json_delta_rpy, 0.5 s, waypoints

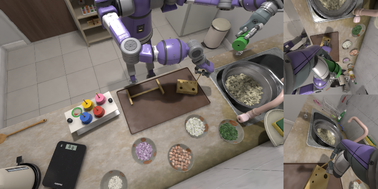R 480 219 140, 3 -3 -100, 48 88 -1, 1, tips 18 35 106, 19 59 108, 6 44 74, -10 40 66. L 516 289 399, 43 -90 -6, 18 2 98, 32, tips 15 -22 124, 23 -69 125, 6 -69 125, -10 -43 56. Base. Camera 814 -256 855, -42 13 -90, 34 94 -2

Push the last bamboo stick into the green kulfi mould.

{"right": {"position": {"x": -0.6, "y": 0.1, "z": -3.6}, "grip": 0.00, "thumb": {"thumb_x": 0.0, "thumb_y": 4.4, "thumb_z": 0.1}, "index": {"index_x": 0.9, "index_y": -7.6, "index_z": 0.3}, "middle": {"middle_x": -0.1, "middle_y": 0.1, "middle_z": 0.2}, "ring": {"ring_x": 0.0, "ring_y": 0.4, "ring_z": 0.2}}, "left": {"position": {"x": -0.3, "y": 0.4, "z": 0.0}, "rotation": {"roll": -0.1, "pitch": 0.0, "yaw": -0.1}, "grip": 0.18, "thumb": {"thumb_x": 3.7, "thumb_y": -39.9, "thumb_z": -16.4}, "index": {"index_x": -2.5, "index_y": 22.2, "index_z": -8.0}, "middle": {"middle_x": -0.2, "middle_y": 20.2, "middle_z": -8.4}, "ring": {"ring_x": 0.0, "ring_y": 0.8, "ring_z": 0.8}}, "base": {"forward": 0.1, "left": -0.2, "turn_left": 0.0}}
